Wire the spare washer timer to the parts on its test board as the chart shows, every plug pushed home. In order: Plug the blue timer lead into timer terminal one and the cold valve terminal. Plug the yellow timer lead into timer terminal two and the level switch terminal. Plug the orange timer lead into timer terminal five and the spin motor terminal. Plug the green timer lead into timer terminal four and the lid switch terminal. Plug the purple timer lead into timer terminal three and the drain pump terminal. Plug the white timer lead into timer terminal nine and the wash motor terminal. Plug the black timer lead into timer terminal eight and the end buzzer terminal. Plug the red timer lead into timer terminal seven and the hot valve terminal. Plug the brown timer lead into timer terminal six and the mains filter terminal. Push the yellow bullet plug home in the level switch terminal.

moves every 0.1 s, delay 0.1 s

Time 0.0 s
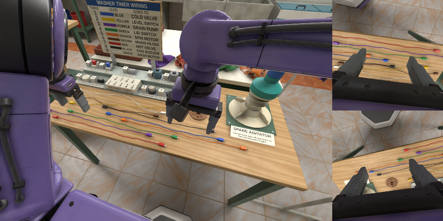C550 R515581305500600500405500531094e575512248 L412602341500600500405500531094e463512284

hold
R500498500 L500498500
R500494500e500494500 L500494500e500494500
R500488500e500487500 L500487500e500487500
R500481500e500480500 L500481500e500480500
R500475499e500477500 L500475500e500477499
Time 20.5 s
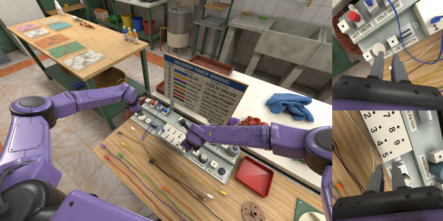C550 R529671332498598522575487565021e589571281 L460668385513596523516520403021e403581314

R565514437471487471500 L459521453498518541500
R563516437471488471500 L461523454498518541500
R560518437472488472500 L463524455498518541500
R552519440474489473500 L467523460498517538500
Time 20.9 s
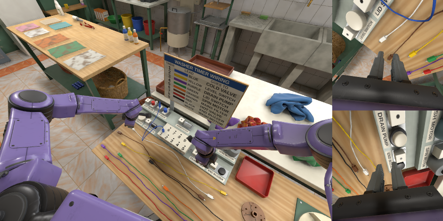C550 R553676310532594491559488580021e586566282 L445676368471593522484518403021e405576316

R540520446477490477500 L473521465499515533500
R526518457482492481500 L481517473499511526500e533512513
R513516469487494486500 L487513481499508519500
R505511481492496491500 L493508489499505512500
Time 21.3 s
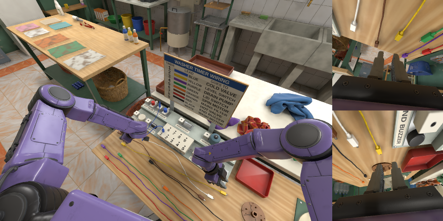C550 R568683290559576472546497589021e577571285 L435683354440575529461505408021e417578321

hold
L499501498
hold
hold
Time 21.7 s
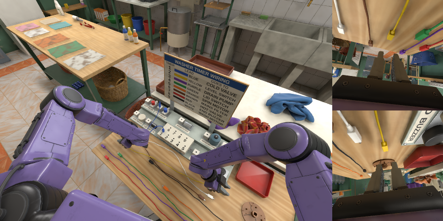C550 R570686285566568469543499590021e572575286 L433685352434568532457500410021e421580323

R499511501500501500500 L501511499500504500500
R499521502 L502521498500507500500
R499527501499501500500 L502528498500509500500
R499526501 L502527500501509500500
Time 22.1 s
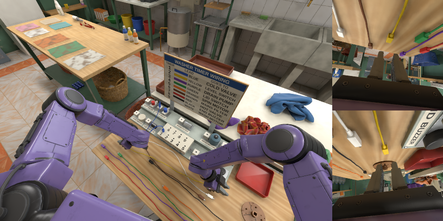C550 R569689286566568468544500590021e572579287 L433689351435568534453500412021e422582323

R499521500 L501522500
R500515500 L501516499500503500500
R500508500
R500503500500500500479 L500503500500500500479
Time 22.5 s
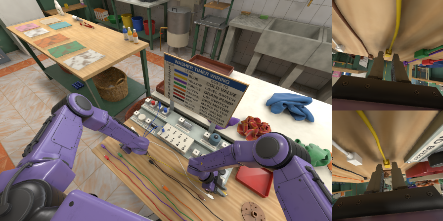C550 R569697286566568467544500590021e570586286 L434697351438568539446500416021e425588323

hold
R500500500
hold
R499498500 L500499500
R498490501 L502491499500500499500
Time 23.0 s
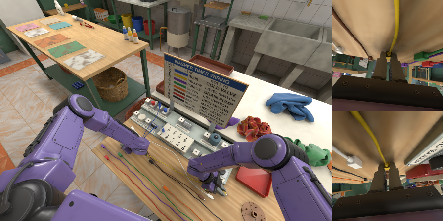C550 R569698286566568467544500590012e569587286 L434698351438568539446500416012e426588323

R495478503501501501500 L503480498500498496500
R491462506506503506500 L505465499500494488500
R487449510511505511500 L506454500499489480500
R480439515516507516500e525461495 L507444503499486473500e432463471
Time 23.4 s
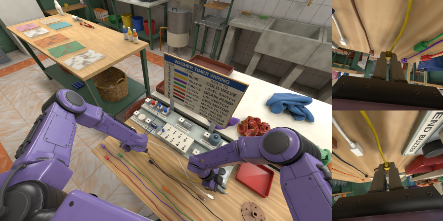C550 R567689287562572469546498589012e571580286 L435689350443573537450505413012e421583322

R474437521518509519500e540438481 L507440507499484469500e426471458
R466439528520510521500e538447477 L505439514500483467500e430482450
R460444536521510523500e534459476 L503442523500482467500e442492450
R452457545522510523500 L500452535499482467500
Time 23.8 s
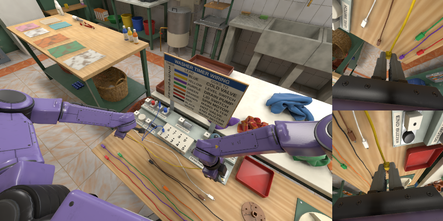C550 R557667296540590483556490582012e586559281 L437668354468591527473519406012e396571309

R448468553524510524500 L498463546499483467500
R445483559525511525500 L496480554499483467500
R443495563525511526500 L495495558500483466500
R444507564525512527500 L495509557500483466500
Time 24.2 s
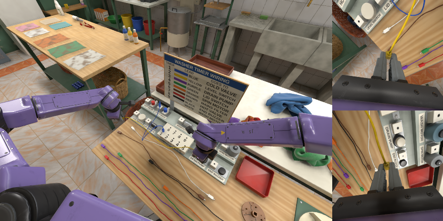C550 R538656314512599507570487571012e593554276 L437656370502598522503522403012e385571298

R446516564526512527500 L497518555500483466500
R449525562526511526500 L500527552500482467500
R453532558526510525500 L502532547501482468500
R462534550523509522500 L504534538501484471500
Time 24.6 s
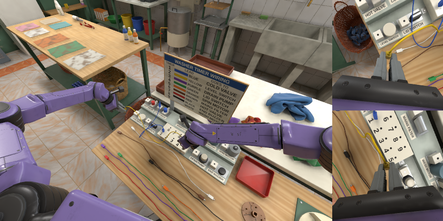C550 R519662337484591538582491556012e592568280 L436662390537589525532513406012e389576303

R471533539519508519500 L506531528501486476500
R481527526513506514500 L507525517501490482500
R489521516509504510500 L507518509500493488500
R495513508 L506511502500497493500
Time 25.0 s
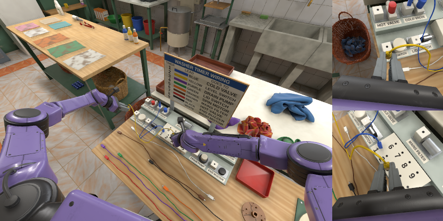C550 R509672350470576557588499547012e588588280 L438672399556575534549503413012e397588308

R499507503503501502500 L504505500
hold
hold
hold
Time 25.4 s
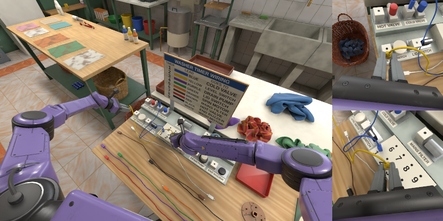C550 R508675352469573561589500546012e587594279 L439674400559573535551500414012e399592309

hold
hold
hold
L501500499
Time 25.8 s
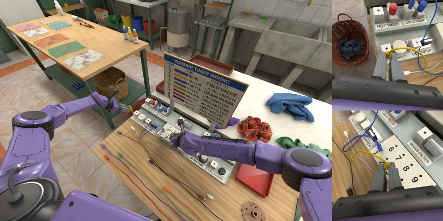C550 R508675352469573561589500546012e587594279 L439674400559573535550500414012e399592309

hold
hold
hold
R494503509 L508504505
R489508517 L516509511500499500500
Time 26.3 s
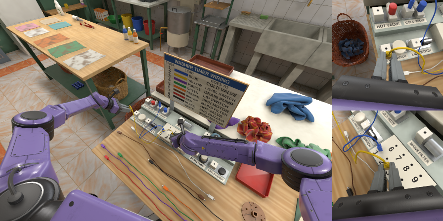C550 R508675352469573560589500546012e587594279 L439674400559573534550500414012e399592309

R486512522 L521514514
R488515520 L518517513
R492514514 L512516509
R496513506 L507514504
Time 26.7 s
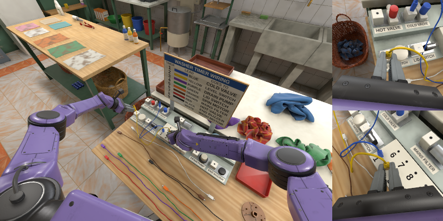C550 R504679358469573560589500546012e579596281 L445679404559573535551500414012e406596313

R499512502 L503512501
R499512500 L501512500
R500512500 L500512500
R500513500 L500513500
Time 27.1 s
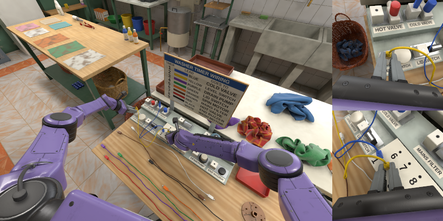C550 R503683361469573561589500546012e575600281 L447684405559573535551500414012e412600314

R500516499 L500516501
R500518499 L500519501
R500519500 L500517501
R500516500
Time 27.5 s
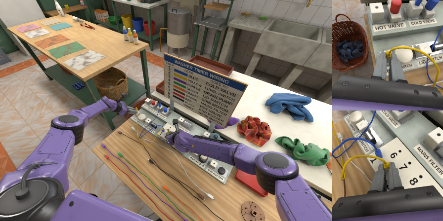C549 R503686362468571563589499546012e574603282 L446686407559572536551501414012e416604316

R500508500 L500510500
R500502500 L500504500
R500500500 L500502500
hold
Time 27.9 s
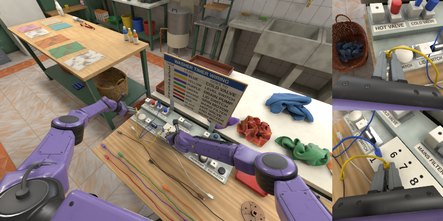C549 R503686362468572562589500546012e574603281 L447686406560572536551500414012e415603315

R500500499
R500500499500500500500
L500502499499500501500
hold
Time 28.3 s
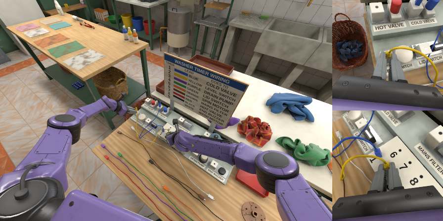C550 R503686361469573561589500546012e574602281 L447685406559573535551500414012e414602314

hold
L500500500500500500500
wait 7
R500500499500500500510 L500500500500500500510
R500500499500500500506 L500500500500500500506
hold
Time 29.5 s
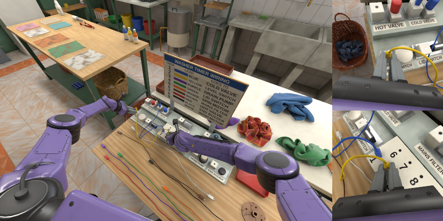C550 R503686361469573561589500546012e575602281 L447685405559573535551500414021e413602314

hold
hold
R502491497 L497491498499500501500
R504477492 L492478495
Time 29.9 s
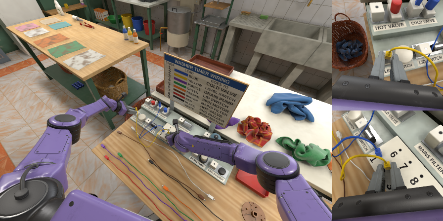C550 R503686360469573561589500546018e575602281 L447685405559573535551500414018e414602314

R508469487 L490470492
R511472483 L492473488
R520478474499499499500 L499478481500501501500
R531482463497499498500 L507481471500502503500
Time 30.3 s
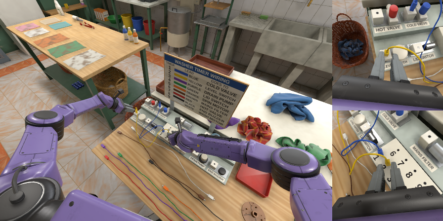C550 R506676356469573561589500546018e582596281 L444676402558574535551500414018e404594312

R543486451492498494500 L515485461500505509500
R550491442487496489503 L521489453501510516500
R555495437482495485500 L525493449501513522500
R556499435479494483500 L526497448501515525503
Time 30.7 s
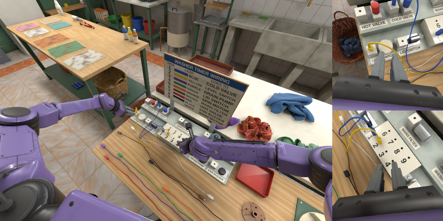C550 R521671338474581552587497549021e597585276 L449671388550581531544507410018e393584306

R557502435478494483500 L526501450501515526500
R557503435478494483500 L526502452501515526500
R558504434478495482500 L526503452501515526500
R558504433478494482500 L526503452501514526500
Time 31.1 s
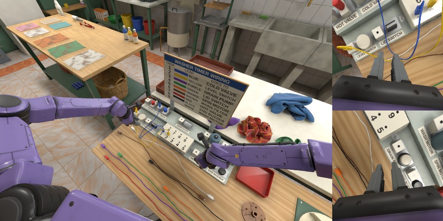C550 R541671315489595528582492556021e606569270 L459671370528593525522519404021e394573307

R557504433478494482500 L526504453502514527500
R557504433478494482500 L526504454502514527500
R556504433478494482500 L526504454502515526500
R557505433478494482500 L526504454501515526500
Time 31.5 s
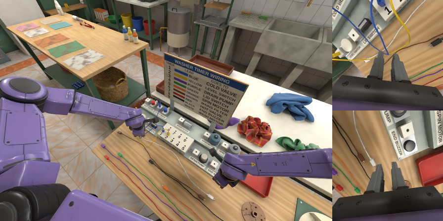C550 R562673291509600503576491565021e610559265 L468673353501597525498525403021e405566315

R556505433479495482500 L526505454501515526500
R555505432479495482500 L526505454501514526500
R555505432479494482500 L526505454501514526500
R554505432478494482500 L526506454501514526500
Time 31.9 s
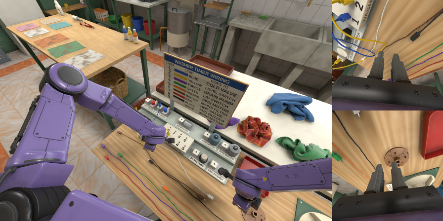C550 R581675267531593480569493572021e610555263 L477674337475592529472522406021e431562324

R553505432478494482500 L526506454501515526500
R551505431479494482500 L527506454501515525500
R549506431482495485500 L526506454501514525500
R546508431487496489500 L526508453502514524500e574527469
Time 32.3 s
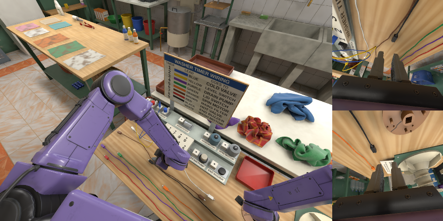C550 R600677242551576461563498578021e607557267 L487677320452580537450510414021e463565322

R542510430493498493500 L525510452501511519500
R537513429 L525512450e533542479
R528513433 L521513454e512544489
R519513441499500500500 L515514460500500500500e501544494
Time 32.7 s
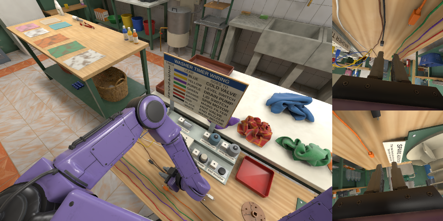C550 R614681217558569456561500579021e609566267 L496680303442568544439499420021e485576312

R509510455 L508512471e502531493
R503509467 L503511479
R499506480 L501507488
L500504494
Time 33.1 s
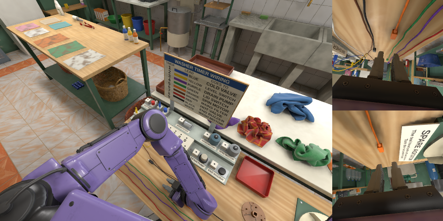C550 R618685201558568455561500579021e615576262 L499685292442568544439500420021e486589310

hold
L499500500
hold
hold
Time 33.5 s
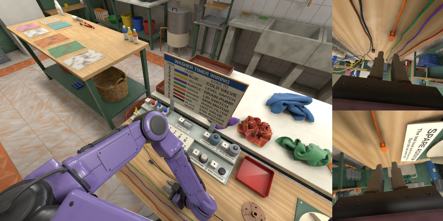C550 R618685200558568455561500579021e615578261 L499685291442568544439500420021e487590309

R500507499 L499507500
R500517498 L498517499e495519498
R500525497 L498525499e494526496
R500527498 L498527500
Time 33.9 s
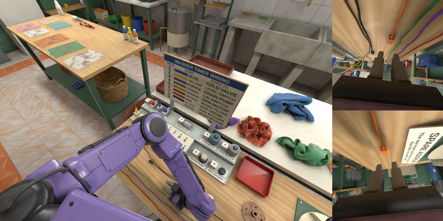C550 R618689200558568455561500579021e615580261 L499689291442568544440500420021e486592309

R500523498 L498524500500501500500
R500518499 L499519499
R500511500 L500512499
R499505500501500500479 L500505500500500499479
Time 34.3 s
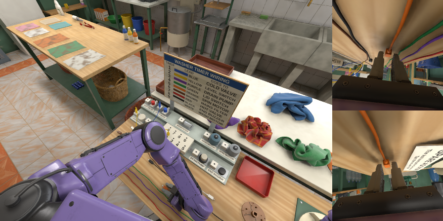C550 R618697199558568455561500579021e615589260 L498697291442568544439500421021e485600306

hold
R500500500
L500500500
hold
R501497506 L501496499
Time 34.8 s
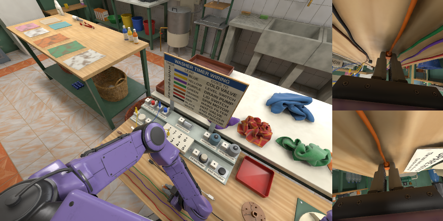C550 R618697199558568456561500579012e615590260 L498697291442568544439500421012e485601306

R502491515 L502489499
R503482530 L503477499499498496500
R504472545 L504467499497496490500
R503466558 L505458500495494484500
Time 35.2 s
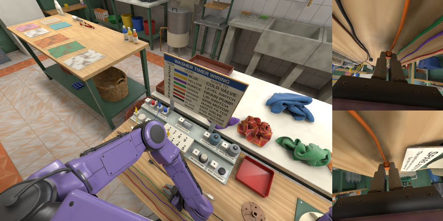C550 R619695204558569456561500579012e614585261 L499694291443569544439501420012e485598308

R501462566501501500500 L506453502493493480500
R498462569508506501500 L507451505493492478500
R496462571517512503500 L507451509493491477500
R492463572525517505500 L507452514493491477500
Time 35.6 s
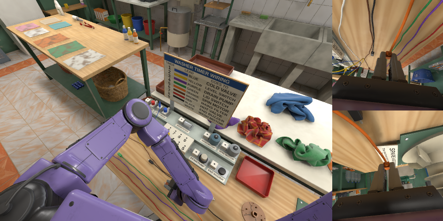C550 R619682226556570457563498578012e612564264 L501678291458584534447507416012e472586319

R489465574529519506500 L507454520492491476500e428480517
R483468575531520507500 L507460528492491476500e424488510
R478470576532520507500 L507467538492491475500e421495502
R472474577533521507500 L507478545492491475500e423505494
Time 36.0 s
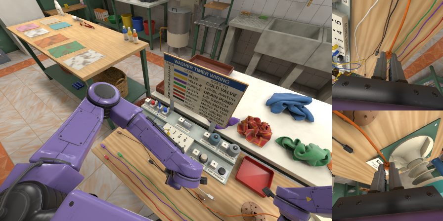C550 R615669253543586472579480558012e616544249 L504661298482596522460513409012e447578326

R467477577534521507500 L507488549492491475500
R463482576534522507500 L506499551492490475500
R460486575535522508500 L506506552492490474500
R457491574535523508500 L506513550492490474500
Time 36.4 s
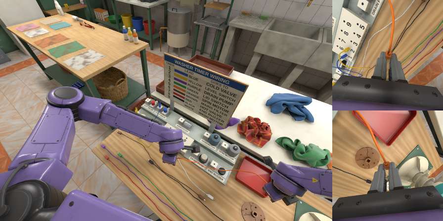C550 R604661280531595500592470524012e620543240 L507656314510599511475513404012e421581322

R454496574535522508500 L507519548492491473500
R453502573535522508500 L509525545492491473500
R454507572536522508500 L510529542493490473500
R460513566533520508500 L512530534493491475500
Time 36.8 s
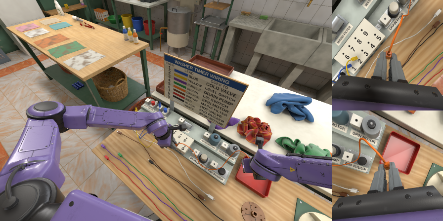C550 R589659307527591532596476485012e619551249 L509662332541591504490509401012e407589315

R468518556528517507500 L513529525494492479500
R480519542522513505500 L512524515495494484500
R490519527516509504500 L510519507497495488500
R497514515510505502500 L507512502498497492500
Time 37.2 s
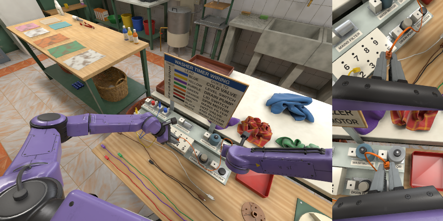C550 R577664327531577555591494458012e613565263 L513672342563578502502502400012e406598311

hold
hold
hold
hold
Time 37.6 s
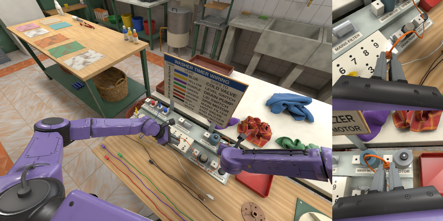C550 R576667332532573561589500454012e611569266 L515675343568573503504500400012e407602311

R500502501 L502500500
R505505509 L511504500
R509509517500500501500 L520509501
R511514521 L525514501e522514506
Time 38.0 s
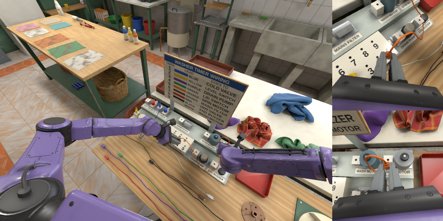C550 R577668334532573561589499454012e611570267 L517676343568573503504500400012e408602311

R511517520 L523516501
R507517513 L515516500
R503514507 L508513500
R500512502 L502513500
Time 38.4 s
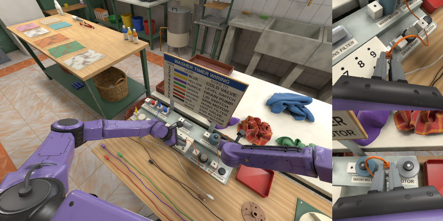C550 R580674340531573560589500454012e609574267 L524681343568573503504500400012e415606313

R500512501 L501512500
R500512500 L500513500
R500513500 L500513500
R500516500 L500515500
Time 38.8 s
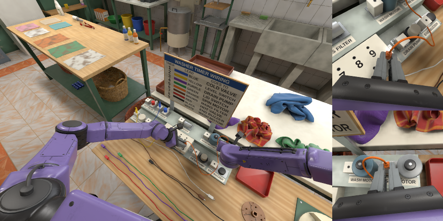C550 R580677341532573561589500454012e609578269 L525685344569573503504500400012e418608313

R500519500 L500517500
R500518500 L500515500
R500516500
R500510500 L500508500
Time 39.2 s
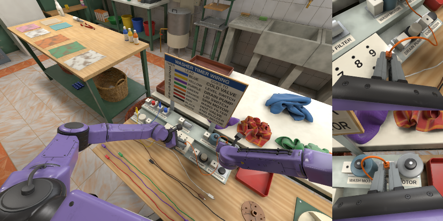C549 R581679342533570563589500454012e608580272 L526687346570571504505501400012e419610314

R500504500496500502500 L500502500
R500503500 L500500500
hold
hold
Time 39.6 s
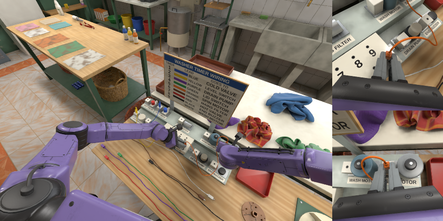C550 R580678340532572561589500454012e608579269 L525686343569573503504500400012e417609313

hold
R500500500500500500500
hold
hold
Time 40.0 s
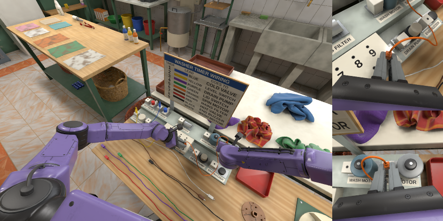C550 R580678340532572561589500454012e608579269 L525686343568573503504500400012e418609313

hold
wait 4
R500500500500500500510 L500500499500500500510
R500500500500500500506 L500500499500500500506
hold
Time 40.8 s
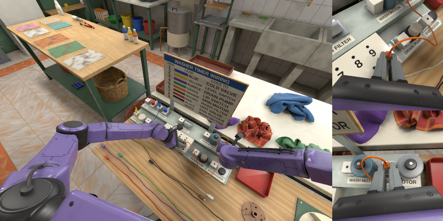C550 R580678340532572561589500454022e608578269 L525686343568573503504500400020e418609313

hold
R499497498 L498497500
R497485494499500501500 L494485500
R495474489 L488473500
